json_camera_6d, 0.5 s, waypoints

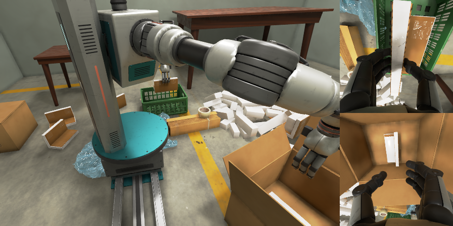R 467 177 589, 4 84 54, -86 30 -41, 44, tips 0 -31 145, 23 30 147, 0 30 147, -23 30 147. L -38 -274 1491, 3 84 54, -21 -52 83, 19, tips 0 20 144, 23 -17 146, 0 -17 147, -23 -16 147. Base. Camera 888, -3 -84 -54
{"right": {"position": [0.467, 0.177, 0.589], "rotation": [0.508, 0.446, -0.737, -0.860, 0.303, -0.410], "gripper": 0.044, "thumb": [0.000, -0.031, 0.145], "index": [0.023, 0.030, 0.147], "middle": [0.000, 0.030, 0.147], "ring": [-0.023, 0.030, 0.147]}, "left": {"position": [-0.038, -0.274, 1.491], "rotation": [-0.978, 0.139, -0.155, -0.206, -0.524, 0.826], "gripper": 0.019, "thumb": [0.000, 0.020, 0.144], "index": [0.023, -0.017, 0.146], "middle": [0.000, -0.017, 0.147], "ring": [-0.023, -0.016, 0.147]}, "base": [0.000, 0.000, 0.000]}

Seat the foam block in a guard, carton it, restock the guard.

{"right": {"position": [0.467, 0.177, 0.589], "rotation": [0.508, 0.446, -0.736, -0.860, 0.303, -0.410], "gripper": 0.044, "thumb": [0.000, -0.032, 0.145], "index": [0.023, 0.030, 0.147], "middle": [0.000, 0.030, 0.147], "ring": [-0.023, 0.029, 0.147]}, "left": {"position": [0.046, -0.172, 1.338], "rotation": [-0.971, 0.154, -0.185, -0.239, -0.516, 0.822], "gripper": 0.005, "thumb": [0.000, -0.001, 0.135], "index": [0.023, -0.006, 0.142], "middle": [0.000, -0.004, 0.142], "ring": [-0.023, -0.004, 0.142]}, "base": [0.000, 0.000, 0.000]}
